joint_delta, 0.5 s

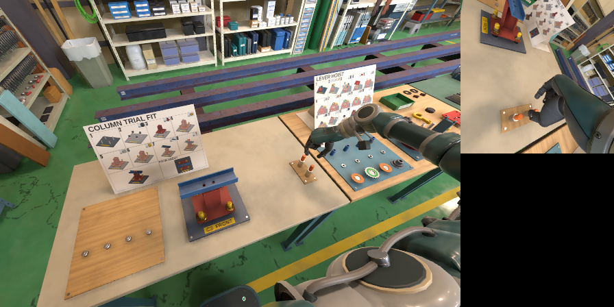R joints 36 86 -54 75 130 -59 -80, 443 -502 1018, 1 0 -100, 63 78 0, 17, tips 16 24 124, 15 69 126, 6 43 75, -10 41 66, -22 39 59. Torso joints 840. Base. Head -20 49. Camera 125 -34 1558, 61 -22 -76, -34 -94 0

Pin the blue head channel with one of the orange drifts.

R480440500379516446383499t500501500i500500500m501500500r500500500l500500500
